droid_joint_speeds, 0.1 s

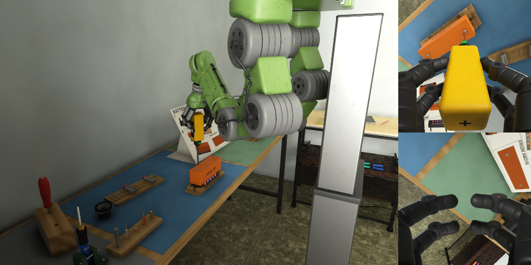R joints 40 -34 58 101 48 -131 47, 359 -433 215, 26 -22 -94, 72 -60 34, 14, tips 18 -15 131, 18 15 131, -18 14 130, -18 -15 130. L joints -40 -24 81 68 58 -147 -27, 405 -68 274, 18 -12 -98, 57 82 0, 35, tips 19 25 146, 18 -26 146, -18 -24 145, -18 25 145. Torso joints 786. Base. Camera -148 871 599, 48 -82 -30, -87 -50 -2

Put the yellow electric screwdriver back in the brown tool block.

[-0.01, 0.01, 0.00, -0.01, 0.00, 0.00, 0.00, 0.89, 0.000, 0.000, 0.000, 0.000, 0.000, 0.000, 0.000, 0.000, 0.000, 0.000, 0.000, 0.000, -0.01, 0.07, -0.14, 0.02, -0.08, 0.10, -0.07, 0.84, 0.000, 0.000, 0.000, 0.000, 0.000, 0.000, 0.000, 0.000, 0.000, 0.000, 0.000, 0.000, 0.000, 0.000, 0.000, 0.00]
